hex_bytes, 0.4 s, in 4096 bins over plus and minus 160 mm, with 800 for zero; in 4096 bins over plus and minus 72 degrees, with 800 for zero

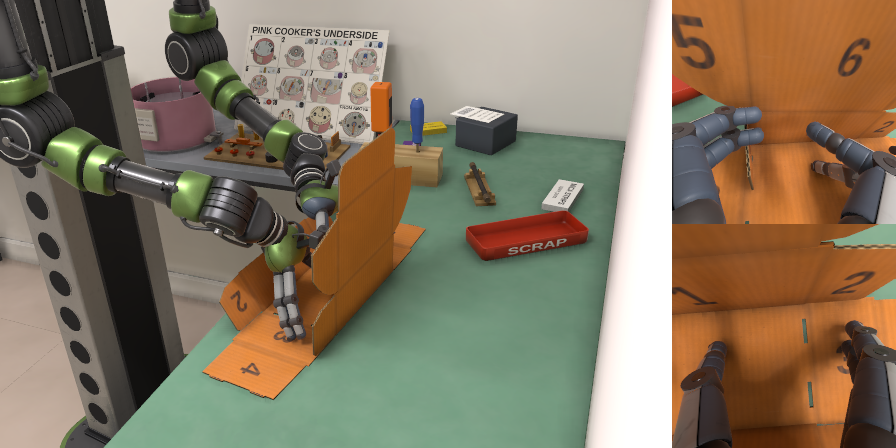R -65 676 944, 40 87 -27, -50 -4 -87, 126, tips 0 -75 146, 12 74 147, -12 73 147. L 27 603 1050, 71 35 -61, -63 -5 -77, 42, tips 0 31 129, 12 -30 131, -12 -27 129. Base. Camera 696, -2 48 88, 100 5 0

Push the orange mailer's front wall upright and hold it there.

8057FC8008008008001468007F97F08008008008008158017FF7FE80D83D8307FFA228008008008008008008007E280C800800800
